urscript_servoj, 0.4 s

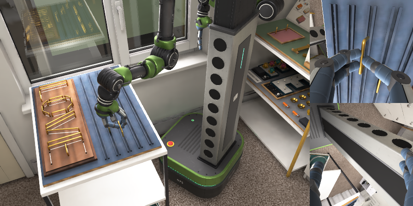R joints 0 -51 143 -160 92 3, 65 -145 910, -65 27 -71, -76 -20 62, 126, tips 0 -75 146, 12 74 147, -12 74 147. L joints 92 0 110 12 -91 150, 68 593 877, -15 -26 -95, 49 82 -31, 1, tips 0 10 145, 12 -8 146, -12 -9 146. Torso joints 661. Base. Camera -614 1145 1754, 49 -56 -67, -78 -62 -5
servoj([-0.0083, -0.8890, 2.4987, -2.7991, 1.6094, 0.0482]) # right
rq_move(0) # right
set_thumb([0.000, -0.075, 0.146]) # right
set_index([0.012, 0.074, 0.147]) # right
set_middle([-0.012, 0.074, 0.147]) # right
servoj([1.6013, 0.0024, 1.9211, 0.2058, -1.5925, 2.6163]) # left
rq_move(253) # left
set_thumb([0.000, 0.010, 0.145]) # left
set_index([0.012, -0.008, 0.146]) # left
set_middle([-0.012, -0.009, 0.146]) # left
set_torso([0.661])
set_base([0.000, 0.000, 0.0000])

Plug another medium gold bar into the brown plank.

servoj([1.4876, 0.2490, 1.6492, 0.1676, -1.5505, 2.7174]) # left
rq_move(255) # left
set_thumb([0.000, 0.001, 0.141]) # left
set_index([0.012, -0.001, 0.143]) # left
set_middle([-0.012, -0.001, 0.143]) # left
set_base([0.000, 0.000, -0.0003])
